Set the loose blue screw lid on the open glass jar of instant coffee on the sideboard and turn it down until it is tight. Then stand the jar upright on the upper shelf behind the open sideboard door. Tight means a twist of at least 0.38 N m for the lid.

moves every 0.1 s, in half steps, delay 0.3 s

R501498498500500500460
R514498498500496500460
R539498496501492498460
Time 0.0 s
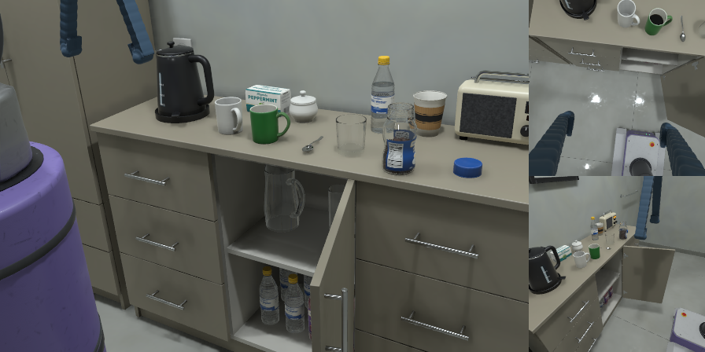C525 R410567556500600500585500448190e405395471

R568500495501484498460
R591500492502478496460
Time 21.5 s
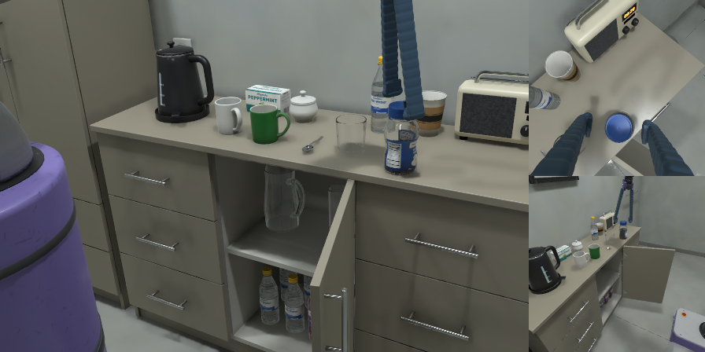C525 R575606568515598514521511403112e490447491

R505532498511470465500
R502534501515480467500
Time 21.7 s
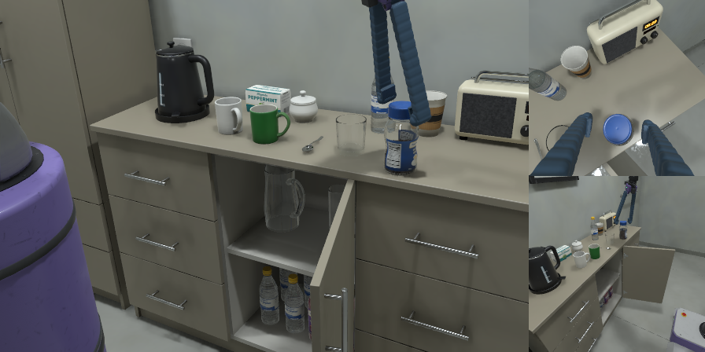C525 R575611568526594523547509412112e487440488

R499536502516484468500
R503534497519492471500
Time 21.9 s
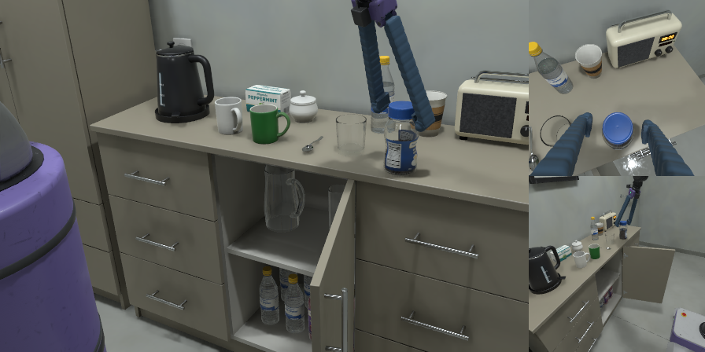C525 R576615567534589531560505420112e487440487

R503532499523498473500
R502530501525500474500
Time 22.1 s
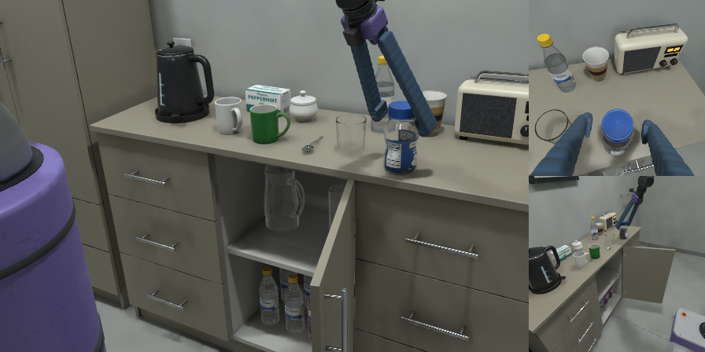C525 R576618568540584536565502424112e487440488

R500524500525500474500
R500514500521500479500
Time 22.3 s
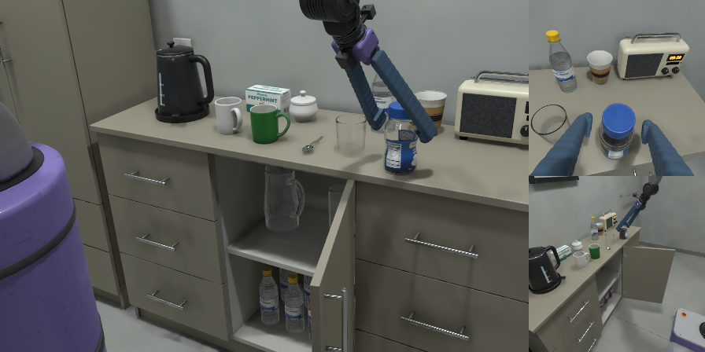C525 R576622568547577543568500426112e489444489

R500504500512500488500
hold
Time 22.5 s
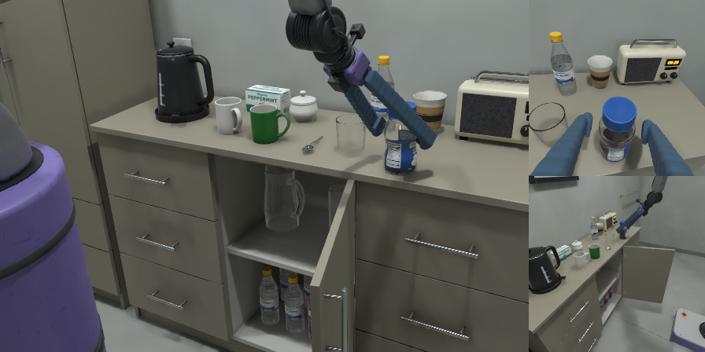C525 R576625568554568550568500427112e492451492

hold
hold
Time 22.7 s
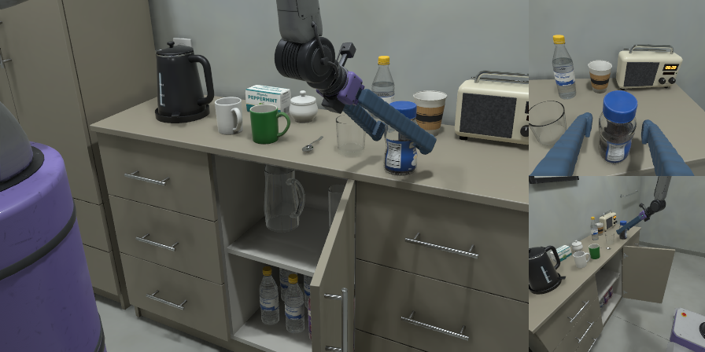C525 R576627568559560554568500427112e495459494

R500498500500500500460
R498496499500500500460
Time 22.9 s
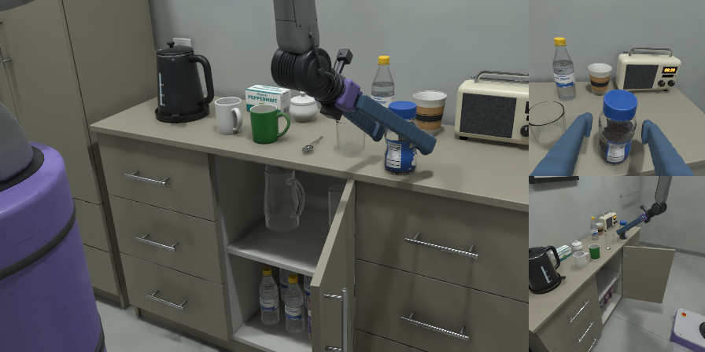C525 R576628568560558555568500427112e496460495

R498496499500500500460
R498496499500500500460
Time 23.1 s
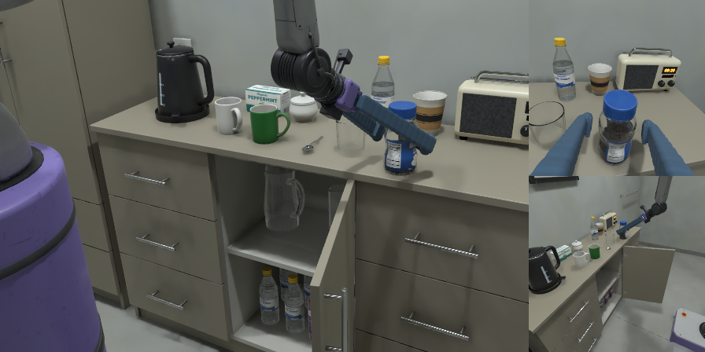C525 R576628568560558555568500427112e496461495

R501498498500500500490
R501498498500500500490
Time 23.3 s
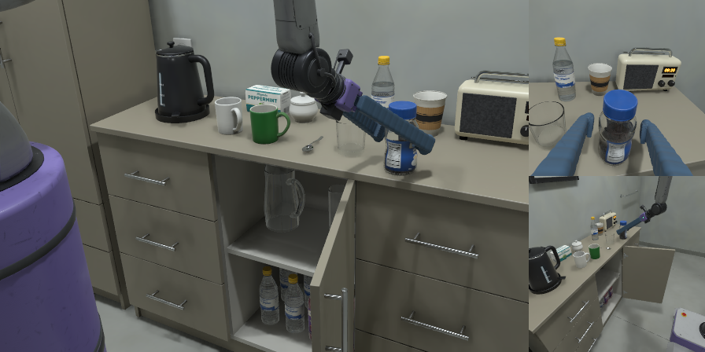C525 R576628568560558555568500427094e496461495

R501488498500500500490
R499466497
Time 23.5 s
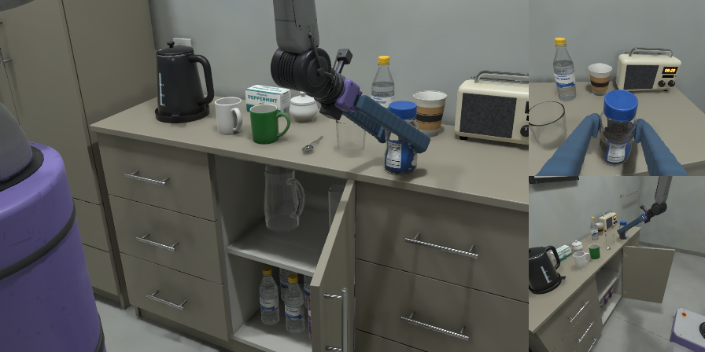C525 R576628568560558555568500427079e496461495

R486442496
R462426487
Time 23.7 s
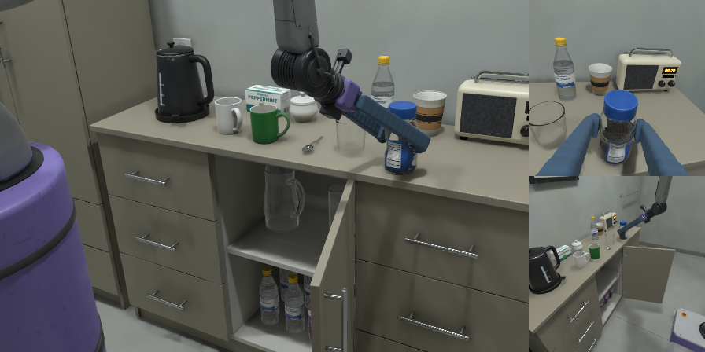C525 R576628568560558555568500427079e496461495

R435432480501496498500
R405462473500492500500
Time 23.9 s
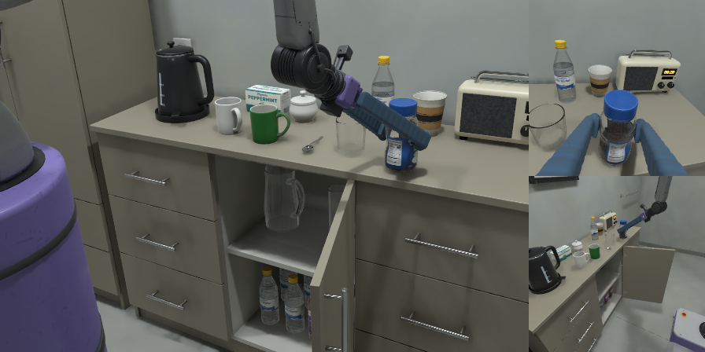C525 R575623568560558555568500427079e494455494

R385490468502488501500
R377504471500486500500
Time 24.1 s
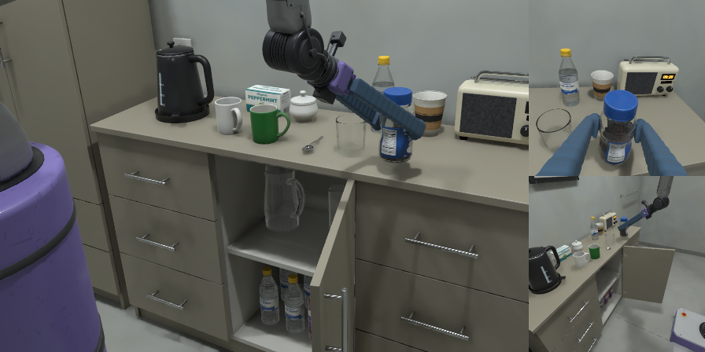C525 R571617567560558556568500427079e492452493

R377510480499486502500
R378518494499486502500
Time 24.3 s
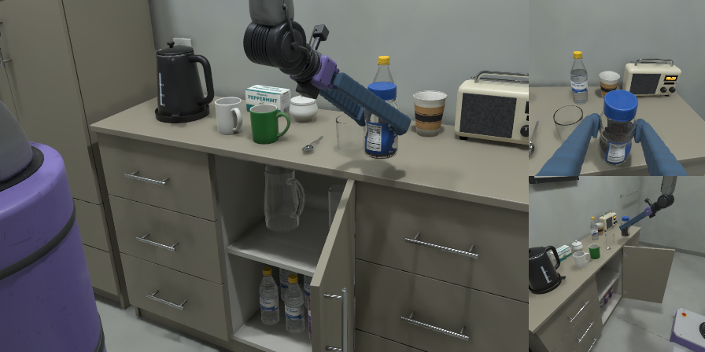C525 R560614564558558558571500429079e488446492

R377526506499484502500
R383534522499484502500
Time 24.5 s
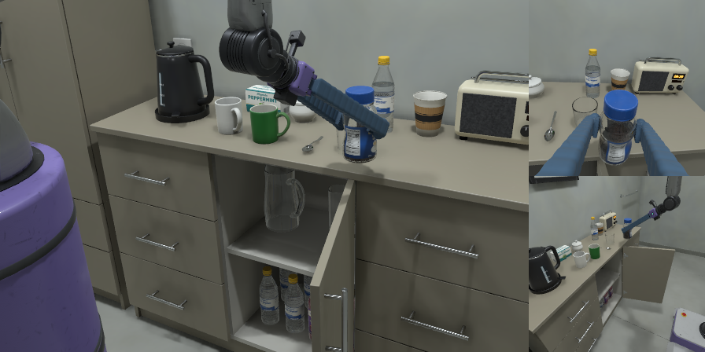C525 R547615561555557560574499433079e486446494

R387542533499484502500
R392548537502484501500
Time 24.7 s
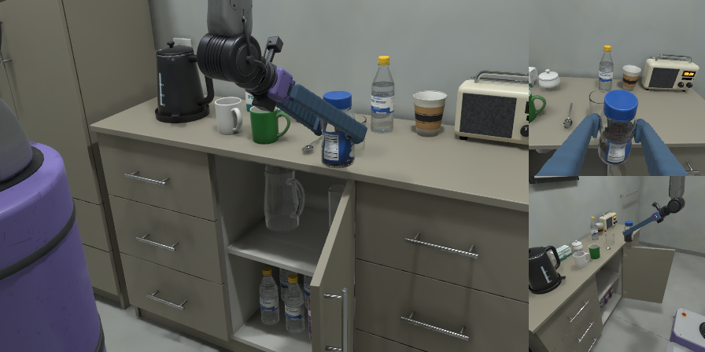C525 R530619562551557564578499438079e482450501

R399558536502486501500
R410566525
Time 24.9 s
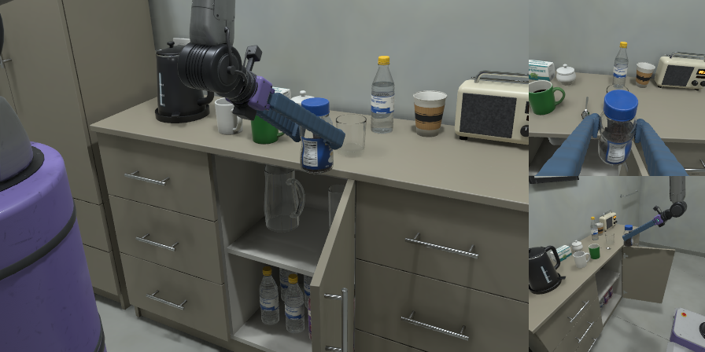C525 R518623565548558566582499442079e478455508

R424568514499494502500
R441564504
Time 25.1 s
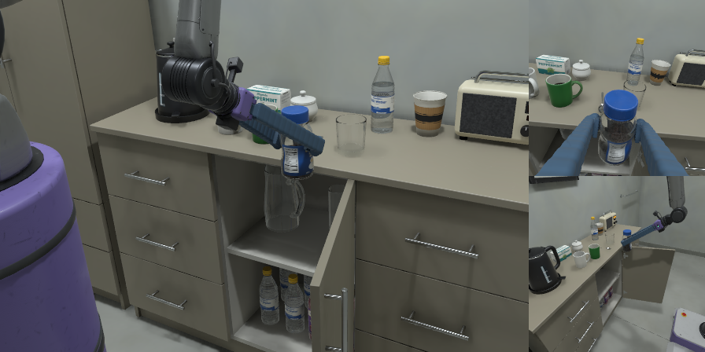C525 R510628569545557568584500445079e476459513

R458554496
R472540494
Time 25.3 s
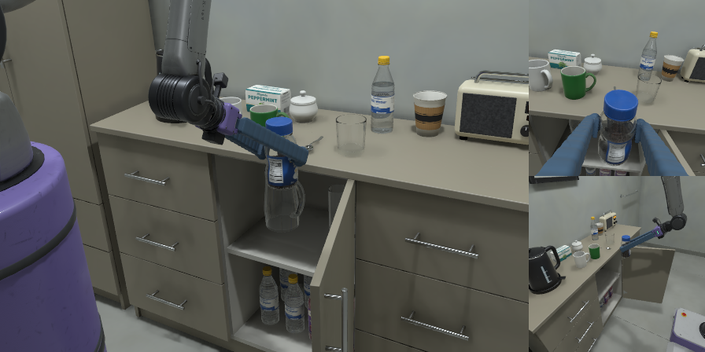C525 R501636572543557570585500447079e471469521

R483524494
R491508496
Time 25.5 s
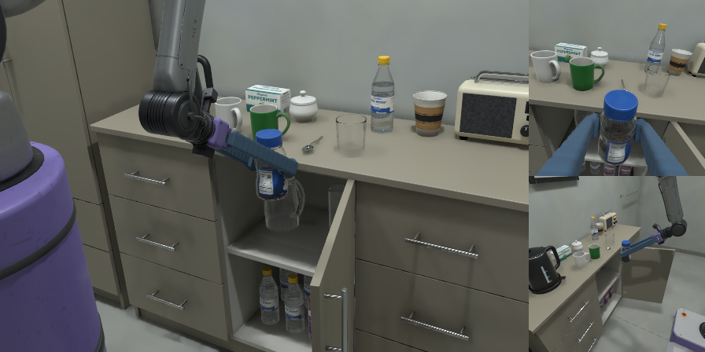C525 R494645572542557570585500448079e466482529

hold
hold
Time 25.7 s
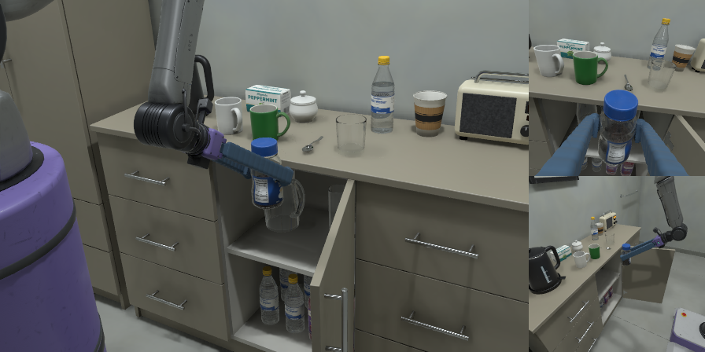C525 R493648572542557570585500448079e465485531

R499494497
R499504497
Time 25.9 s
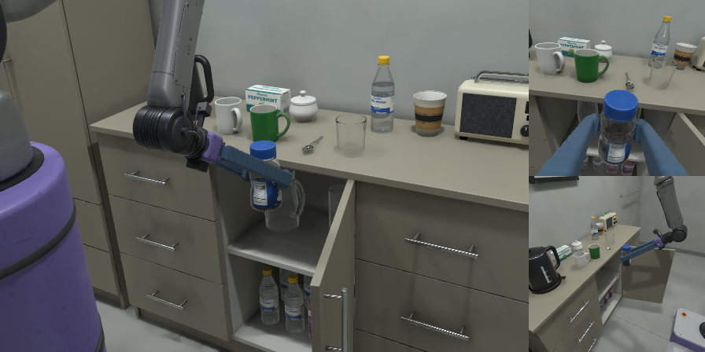C525 R492649572542558570586500448079e465487531

R499522497
R498546499
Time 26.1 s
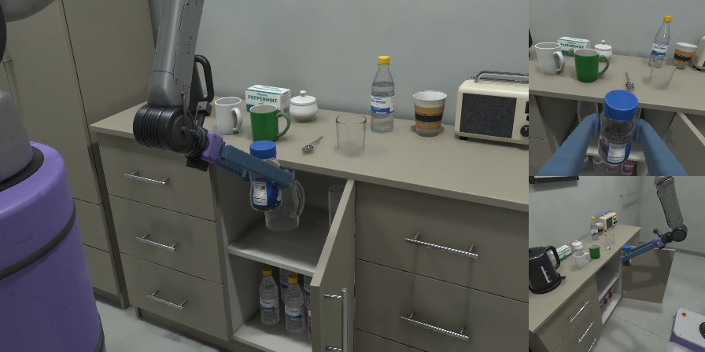C525 R492649572542558570586500448079e465486531

R500568500
R500586500
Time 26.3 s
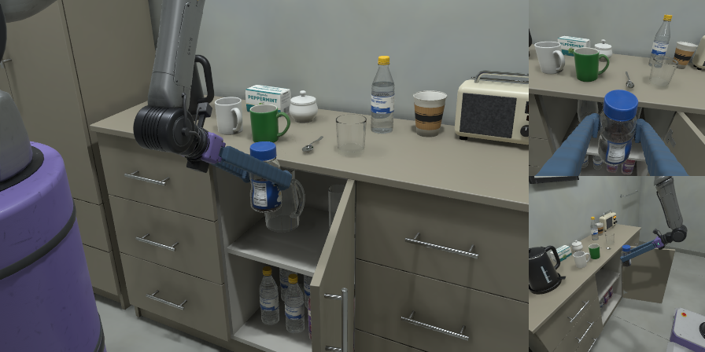C525 R492650572542558570586500448079e465487531

R499598497
R499606497
